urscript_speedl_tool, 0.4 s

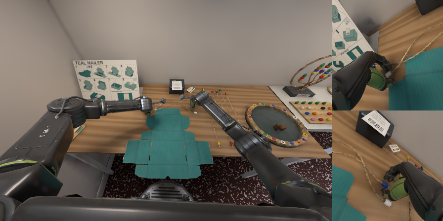R 189 600 532, 0 100 2, 18 -2 98, 27, tips 15 26 124, 24 68 125, 6 68 125, -10 40 62, -21 39 56. L -124 602 488, 0 100 3, 33 3 -94, 28, tips 15 -25 125, 24 -68 126, 6 -68 125, -10 -40 62, -21 -39 56. Base. Head 2 50. Camera 1417, 0 77 64, 100 0 0

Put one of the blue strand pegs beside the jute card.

speedl(in_tool([-0.005, -0.008, -0.076, 0.02, 0.10, -0.02]), a=5) # right
rq_move(207) # right
set_thumb([-0.001, 0.012, 0.000]) # right
set_index([0.000, -0.010, 0.000]) # right
set_middle([0.000, -0.014, 0.000]) # right
set_ring([0.000, 0.003, 0.005]) # right
set_little([-0.001, 0.003, 0.004]) # right
speedl(in_tool([0.029, 0.015, -0.058, -0.04, -0.01, 0.13]), a=5) # left
rq_move(181) # left
set_thumb([0.000, -0.005, 0.000]) # left
set_index([0.000, 0.000, 0.000]) # left
set_middle([0.000, 0.000, 0.000]) # left
set_ring([0.000, -0.003, 0.005]) # left
set_little([0.000, 0.000, 0.000]) # left
set_base([0.000, 0.000, 0.000])
set_head([0.00, 0.00])
